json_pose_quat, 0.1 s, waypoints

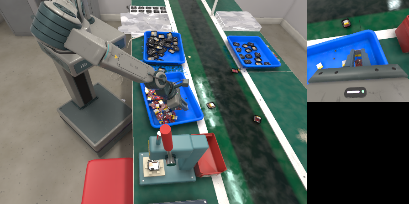R 657 114 53, 50 45 -74, 67 -74 0, 18. Camera 823 -370 696, -36 50 -79, 76 65 6
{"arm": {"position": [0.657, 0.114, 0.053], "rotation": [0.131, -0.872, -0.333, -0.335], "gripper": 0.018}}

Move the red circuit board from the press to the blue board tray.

{"arm": {"position": [0.657, 0.117, 0.031], "rotation": [0.135, -0.869, -0.331, -0.341], "gripper": 0.012}}
